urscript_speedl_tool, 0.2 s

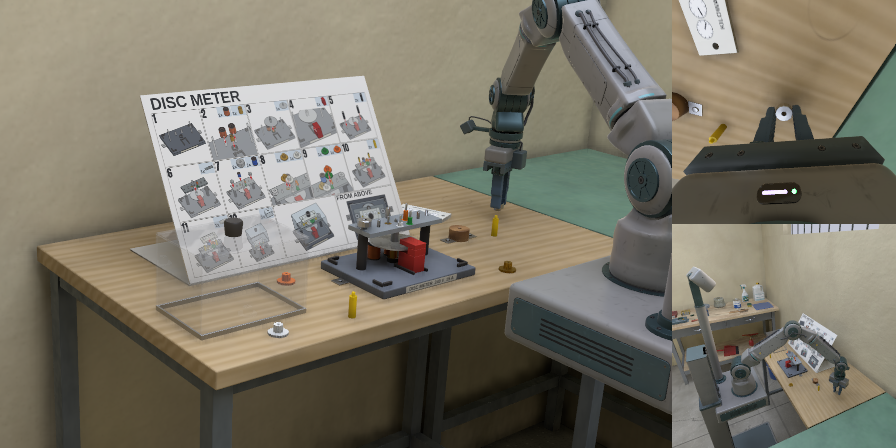R 374 592 2027, 0 100 0, 47 0 88, 24. Base. Camera 631, 2 31 95, 100 -5 0

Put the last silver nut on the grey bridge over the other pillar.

speedl(in_tool([0.008, -0.058, -0.168, 0.01, -0.04, -0.75]), a=5)
rq_move(208)
set_base([0.000, 0.000, 0.00])
